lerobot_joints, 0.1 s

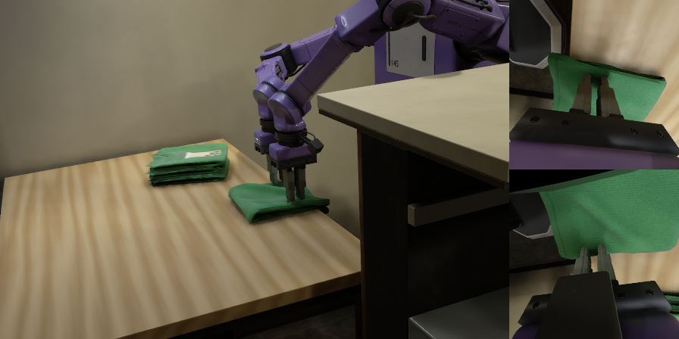R joints 70 31 94 100 -74 -105 12, 464 -70 38, 0 0 -100, 100 1 0, 14. L joints 116 11 41 97 -48 -55 -11, 477 64 40, 0 0 -100, 100 1 0, 14. Torso joints 745. Base. Camera 958 1210 526, -30 -90 -32, -93 35 -8
{"right_j1.pos": 70.5, "right_j2.pos": 31.2, "right_j3.pos": 93.8, "right_j4.pos": 100.4, "right_j5.pos": -74.4, "right_j6.pos": -105.1, "right_j7.pos": 12.0, "right_grip.pos": 15, "left_j1.pos": 115.5, "left_j2.pos": 10.7, "left_j3.pos": 40.8, "left_j4.pos": 96.9, "left_j5.pos": -47.7, "left_j6.pos": -55.3, "left_j7.pos": -10.9, "left_grip.pos": 15, "t1.pos": 745.2, "forward.pos": 0.0, "left.pos": 0.0, "turn_left.pos": 0.0}

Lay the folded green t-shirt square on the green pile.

{"right_j1.pos": 72.4, "right_j2.pos": 32.2, "right_j3.pos": 93.9, "right_j4.pos": 104.0, "right_j5.pos": -74.7, "right_j6.pos": -105.6, "right_j7.pos": 14.7, "right_grip.pos": 22, "left_j1.pos": 119.3, "left_j2.pos": 11.7, "left_j3.pos": 41.1, "left_j4.pos": 101.9, "left_j5.pos": -50.3, "left_j6.pos": -54.2, "left_j7.pos": -7.1, "left_grip.pos": 21, "t1.pos": 746.8, "forward.pos": 0.0, "left.pos": 0.0, "turn_left.pos": 0.0}
